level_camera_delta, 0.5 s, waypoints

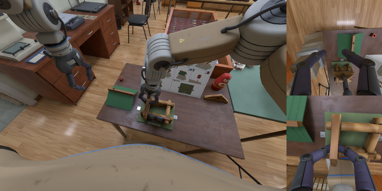R 26 465 257, -6 100 1, 97 7 -25, 9, tips 0 -12 145, 0 13 146. L -243 323 273, 0 100 0, 26 0 97, 36, tips 0 26 146, 0 -26 146. Base. Head 5 57. Camera 578, 0 84 54, 100 0 0

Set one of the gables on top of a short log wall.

R500510501500500500491t500510496i500482491 L501500500500500500501i500500500 B500500500
